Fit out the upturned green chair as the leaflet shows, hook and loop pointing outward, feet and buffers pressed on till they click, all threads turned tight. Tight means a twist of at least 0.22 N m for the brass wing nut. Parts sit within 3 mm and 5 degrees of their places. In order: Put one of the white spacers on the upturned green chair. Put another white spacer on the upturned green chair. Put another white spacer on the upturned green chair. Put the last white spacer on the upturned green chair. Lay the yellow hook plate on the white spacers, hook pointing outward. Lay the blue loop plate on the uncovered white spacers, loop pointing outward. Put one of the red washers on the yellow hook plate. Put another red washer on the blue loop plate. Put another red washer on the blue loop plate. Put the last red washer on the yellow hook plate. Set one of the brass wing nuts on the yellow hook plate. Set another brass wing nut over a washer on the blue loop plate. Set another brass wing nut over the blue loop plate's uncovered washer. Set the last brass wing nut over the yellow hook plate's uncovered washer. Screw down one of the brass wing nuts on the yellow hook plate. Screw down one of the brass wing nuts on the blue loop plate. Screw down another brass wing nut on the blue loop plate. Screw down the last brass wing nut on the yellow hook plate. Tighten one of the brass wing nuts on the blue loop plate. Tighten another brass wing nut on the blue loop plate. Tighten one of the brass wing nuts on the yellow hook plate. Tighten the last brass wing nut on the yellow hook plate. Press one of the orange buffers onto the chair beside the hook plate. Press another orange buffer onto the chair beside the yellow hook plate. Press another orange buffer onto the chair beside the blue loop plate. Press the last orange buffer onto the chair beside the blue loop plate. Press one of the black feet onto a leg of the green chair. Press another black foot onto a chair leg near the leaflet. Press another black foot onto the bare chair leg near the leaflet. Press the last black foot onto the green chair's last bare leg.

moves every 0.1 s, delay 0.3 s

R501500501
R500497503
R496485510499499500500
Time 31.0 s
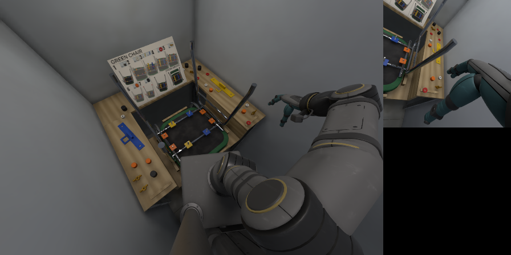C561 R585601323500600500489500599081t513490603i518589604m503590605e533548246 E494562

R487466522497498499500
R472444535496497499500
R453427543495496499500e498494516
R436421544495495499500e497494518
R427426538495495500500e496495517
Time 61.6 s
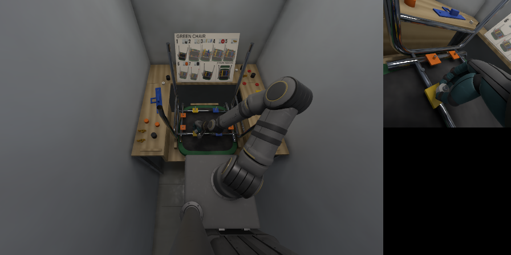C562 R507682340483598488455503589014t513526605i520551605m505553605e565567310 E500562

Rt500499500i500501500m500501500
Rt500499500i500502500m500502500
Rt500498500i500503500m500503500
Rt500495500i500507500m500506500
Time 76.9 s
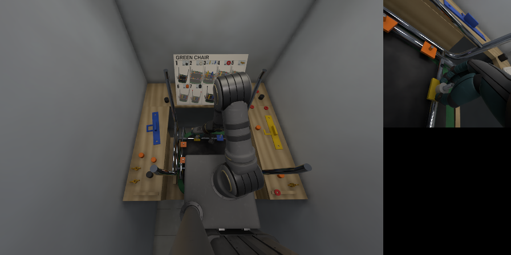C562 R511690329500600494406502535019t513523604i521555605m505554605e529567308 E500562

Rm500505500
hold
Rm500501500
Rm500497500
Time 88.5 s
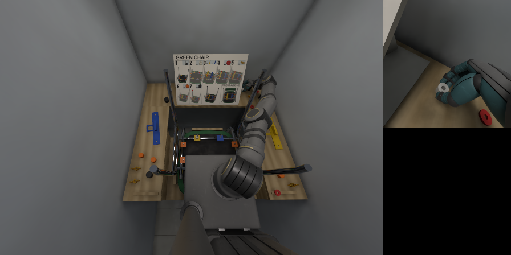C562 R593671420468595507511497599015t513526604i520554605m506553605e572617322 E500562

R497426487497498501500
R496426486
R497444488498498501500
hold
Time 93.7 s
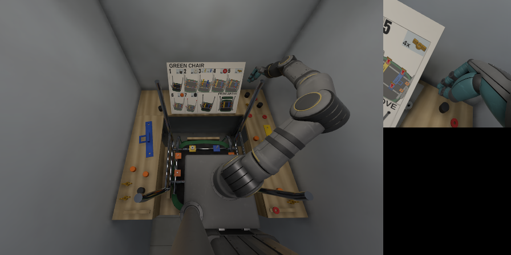C562 R585630395467594502508501600000t512535604i520542605m505541605e579566294 E500562

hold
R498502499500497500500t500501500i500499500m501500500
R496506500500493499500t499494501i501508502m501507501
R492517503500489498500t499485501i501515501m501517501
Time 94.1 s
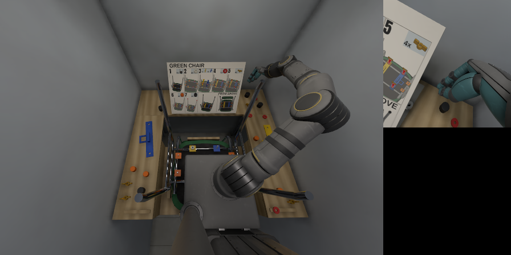C562 R585630395467594502508501600000t512535604i520542605m505541605e580566294 E500562

R490529505499485498500t499482500i501519500m500516500
R493542506499482498500i500516499m500515500
R498550505499479498500t501492500i499510499
R495549502500478499500
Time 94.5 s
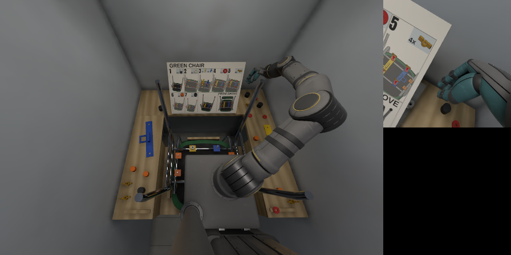C562 R583633395468595499501501600011t511527605i521550607m506551606e580567295 E500562

R487543498500478498500m500502500
R478536495501480498500
R474533493502483498500
R478529494502487499500
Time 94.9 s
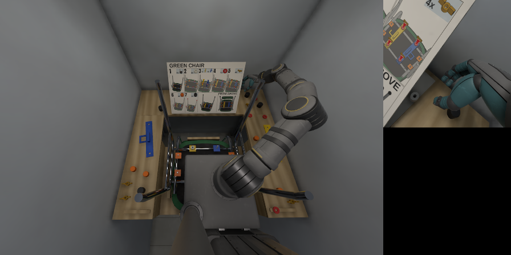C562 R582648397470595491479502598033t512516604i520562606m506562605e584579302 E500562

R486525495502492499500
R492516497
R497509498
hold
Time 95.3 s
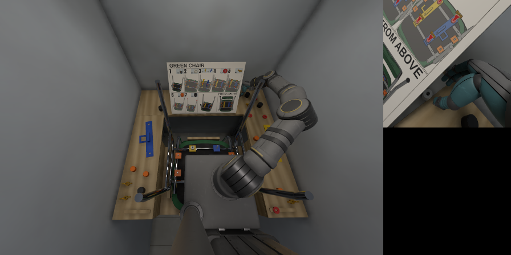C562 R575658395474596488461501592034t512516605i520563606m506563605e585586305 E500562

hold
hold
hold
hold
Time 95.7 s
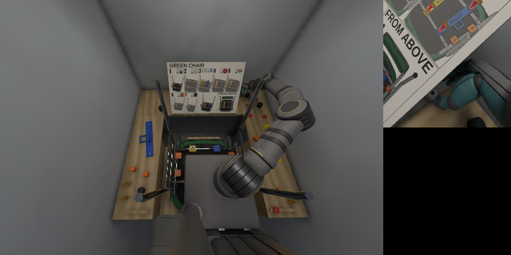C562 R574661395475596488459501591034t512516605i520563606m506563605e585588306 E500562

R500499498
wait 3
R498507499500499500500
R496515499
R494521498
R494522497
R495519497
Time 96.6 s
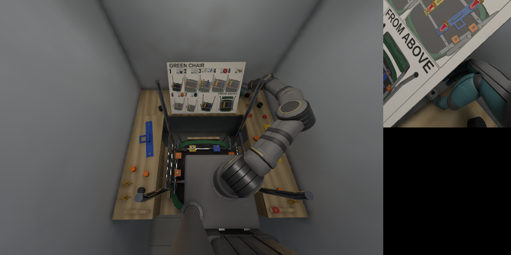C562 R573662395475596488459501591034t512516605i520563606m506563605e585588306 E500562

R496515497t501504500i500496500m500497500
R497511498t501506500i500493500m500495500
R498507498m500495500
Rt500505500i500493500m500495500
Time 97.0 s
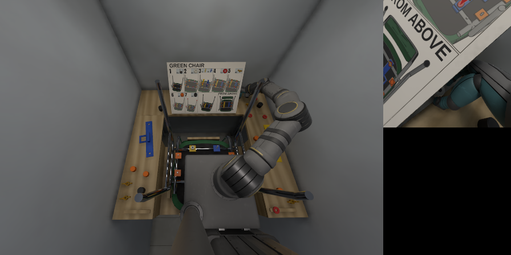C562 R572669394475596488459501591034t512516605i520562606m506562605e586591307 E500562

Rt500505500i500493500m500495500
Ri500493500m500495500
Rt500504500i500493499m500495500
Rt500499500i500498499m500495500
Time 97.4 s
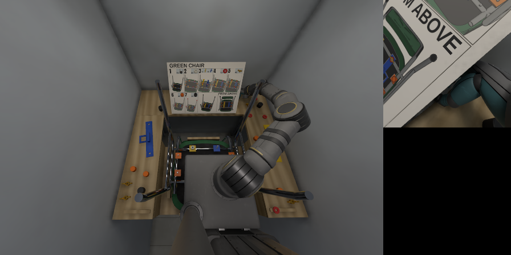C562 R571671395475596488459500591021t513522605i520555606m506557605e586592307 E500562

Rm500495500
Rt500505499i499496499m499499500
Rt501511497i499494499m499499499
Rt501517496i499492498m499497498
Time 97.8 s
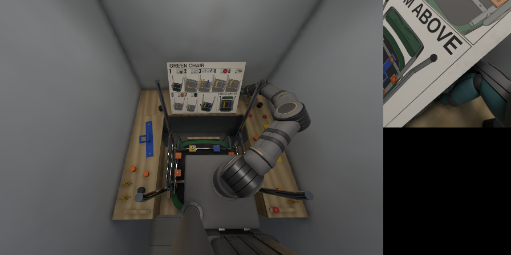C562 R571671395475596488459500591017t513522605i521551606m506553605e586592307 E500562

Rt501517495i498492497m500495498
Ri498491497m500494498
R502499499t502514496
R505497499
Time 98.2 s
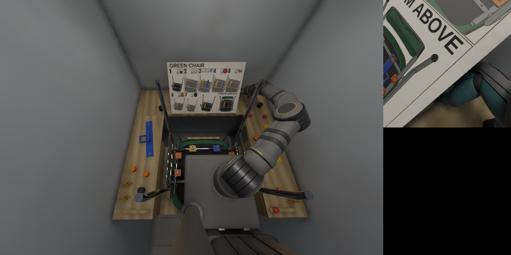C562 R569670395475596488459500591014t512525605i521550606m505553605e584591308 E500562

R511495499
R516494499
R522493499
R524493499
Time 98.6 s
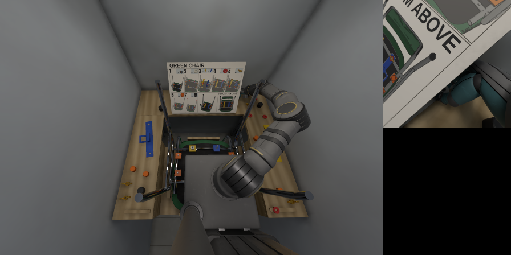C562 R572670394475596488458501591014t512525605i521549606m506553605e586592307 E500562

R524493499
R519493499
R513495499
hold
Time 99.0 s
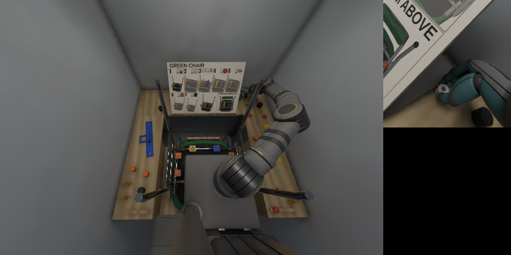C562 R578668394475596488459501591014t512525605i521549606m506553605e586593307 E500562

hold
hold
hold
R501490498
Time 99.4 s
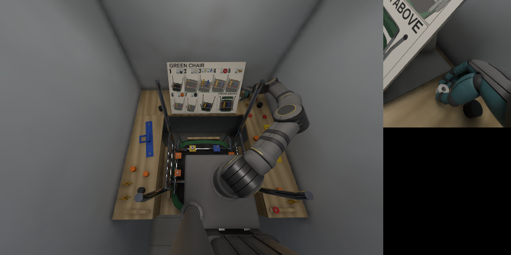C562 R582667394475596488459501591014t512525605i521549606m506553605e587594307 E500562

R502478499499500499500
R505460499
R507447498498499498500
R509437497498498498500
R509431495498498498500
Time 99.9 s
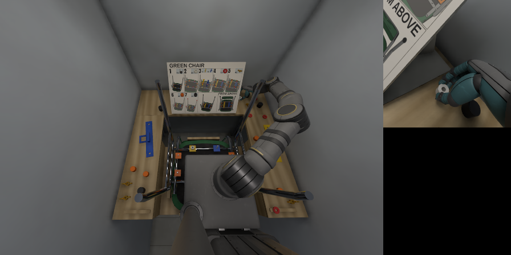C562 R583665394475596488459501591014t512525605i521549606m506553605e587593306 E500562

R508429491499497500500
R505428487501496502500
R501428485502495504500
R495428486503495506500
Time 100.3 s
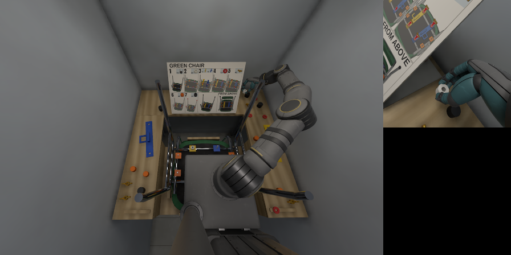C562 R585647394477596485457504590014t512525605i521549606m506553605e584585305 E500562

R488429492502496505500
R483430498501497503500
R481436505500498500500
R482445508500499498500
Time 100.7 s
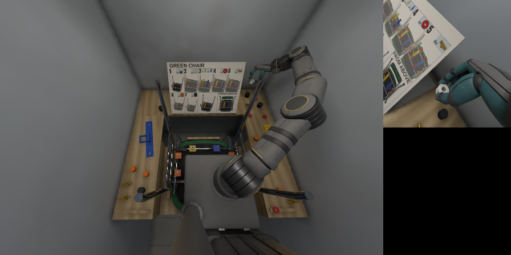C562 R586624391475596486453501588014t512525605i521549606m506553605e583577302 E500562

R486460507500499498500
R489474504
R494487501499500499500
hold
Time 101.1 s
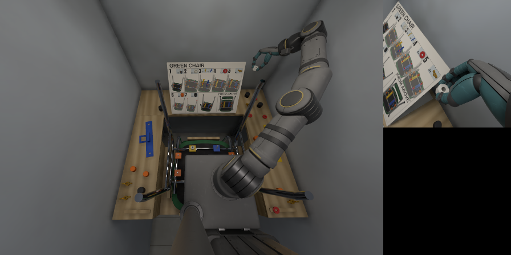C562 R581604392474596486451500587014t512525605i521549606m506553605e577575306 E500562

hold
hold
hold
hold
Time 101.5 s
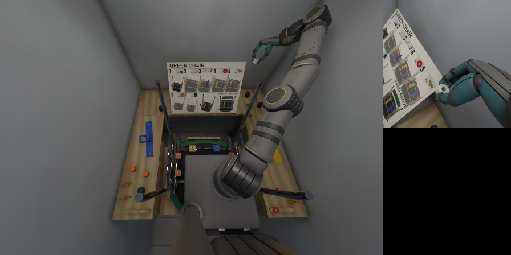C562 R579597393476596485451501587014t512525605i521549606m506553605e572580313 E500562

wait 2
B496502500
B485506500
B470512500
R498498494 B460516500
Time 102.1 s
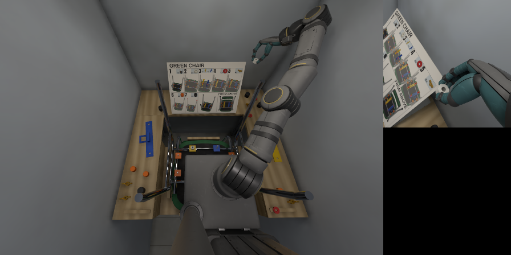C562 R578597393476596485451501587014t512525605i521549606m506553605e571581313 E500562

B461516500
B471512500
B486505500
hold
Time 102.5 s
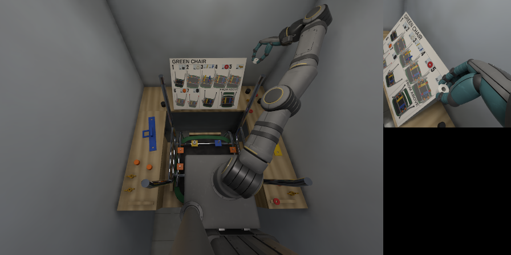C562 R581596389476596485450501587014t512525605i521549606m506553605e574580310 E500562

hold
hold
hold
hold
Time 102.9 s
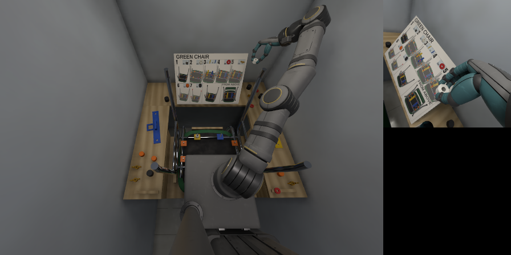C562 R573595396476596485450501587014t512525605i521549606m506553605e567579318 E500562

Rt503515496
hold
hold
R498501498500498500500
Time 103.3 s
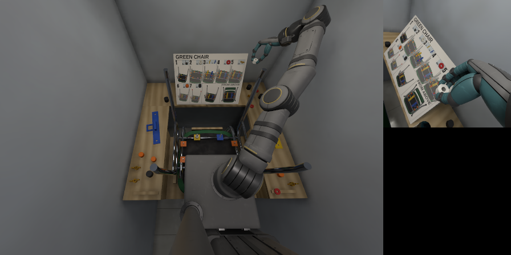C562 R579600391476596485450501587014t512525605i521549606m506553605e572584312 E500562

R496503495499496500500
R493507490499494500500
R489510485499494499500
R485515478499493499500
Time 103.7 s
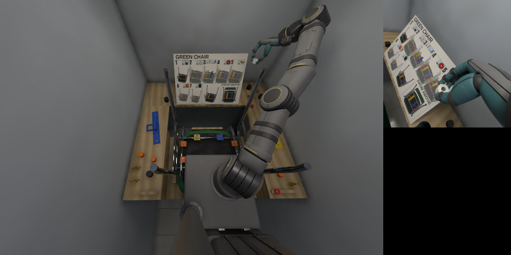C562 R579600391476596485450501587014t513525605i521550606m506552605e572583312 E500562

R481520472498493499500
R477525466498492499500
R474531462497492499500
R472536458497491499500
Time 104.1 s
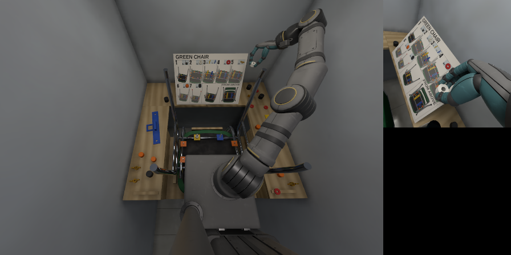C562 R576603387478596482444502583014t513525605i521550606m506552605e576575304 E500562

R471542455497490499500
R473547454498490500500
R475552455499489500500
R479556457499489501500
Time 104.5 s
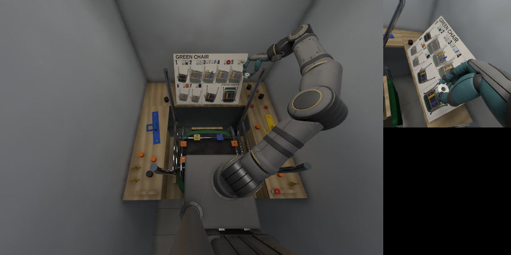C562 R569611376481596479437505578014t513525605i521550606m506552605e577565291 E500562

R482558459500489501500
R484560460500490502500
R485560461501490502500
R485559461501490502500e518512494
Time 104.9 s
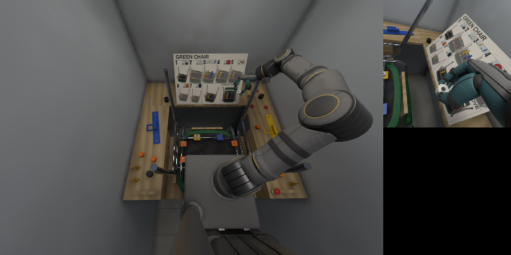C562 R561627362484596475429506570014t513525605i521550606m506552605e577560283 E500562

R484559461501490501500e519515496
R483558460500490501500
R482558461500490500500
R483556465500491500500
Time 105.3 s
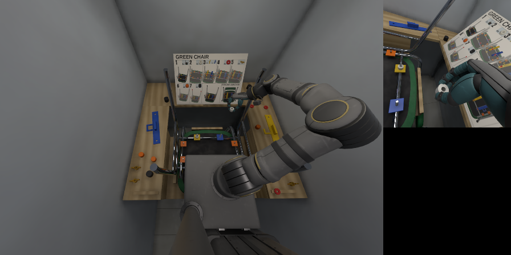C562 R556646349485595474422504562014t513525605i521550606m506552605e581561280 E500562

R486554470500492500500
R489546478500493500500
R493536486
R496522492500497500500t501515496
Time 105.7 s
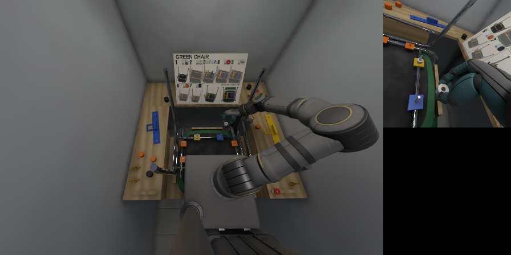C562 R551664337487595473415503553014t513525605i521550606m506552605e587567280 E500562

hold
R500504499
hold
hold
